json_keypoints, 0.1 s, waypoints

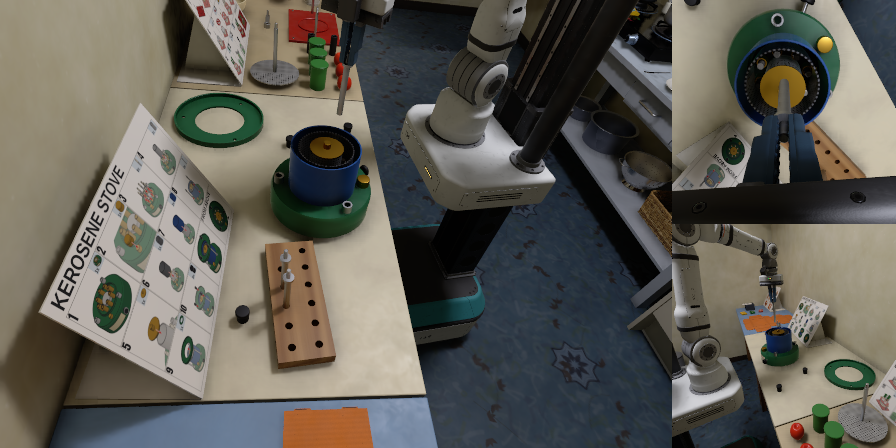R 438 133 357, 1 0 -100, -77 64 0, 6. Base. Camera 683 846 722, -25 -63 -73, -96 23 13
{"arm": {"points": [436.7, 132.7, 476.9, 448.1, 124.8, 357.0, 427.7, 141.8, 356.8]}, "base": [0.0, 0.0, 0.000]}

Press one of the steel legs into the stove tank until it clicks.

{"arm": {"points": [401.1, 80.1, 423.2, 408.7, 73.0, 303.3, 393.7, 86.2, 303.2]}}
